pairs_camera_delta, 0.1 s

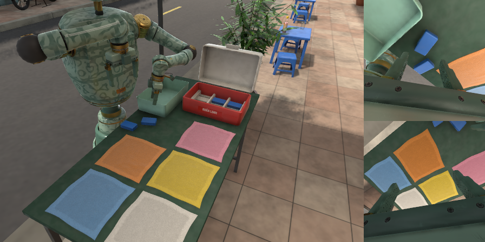R -241 -176 1022, -2 81 59, 69 -42 60, 110. L -155 -119 1355, -21 82 53, 22 57 -79, 63. Base. Camera 854, 2 -81 -59

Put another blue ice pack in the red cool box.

R: position x=+0 y=+0 z=+0 | L: position x=-15 y=+11 z=+2 rotation rx=+0.2 ry=+6.7 rz=+4.4 | base forward=+0 left=+0 turn_left=+0.0
